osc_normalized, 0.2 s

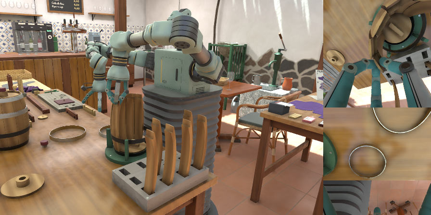R 391 -231 149, -1 0 -100, -50 -87 0, 142, tips 0 -108 127, 96 55 129, -95 55 129. L 466 62 262, 13 1 -99, -99 -1 -13, 4, tips 0 14 147, 6 -6 144, -5 -6 145. Base. Camera 966 925 545, -63 -72 -30, -76 65 3

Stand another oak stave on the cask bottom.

[0.000, 0.000, 0.000, 0.000, 0.000, 0.000, -1.00, 0.000, 0.000, 0.000, 0.000, 0.000, 0.000, 0.000, 0.000, 0.000, 0.000, 0.000, 0.000, 0.000, 0.000, 0.000, 0.97, 0.000, 0.051, 0.032, 0.046, -0.030, 0.046, -0.053, -0.030, 0.047, 0.000, 0.000, 0.000]
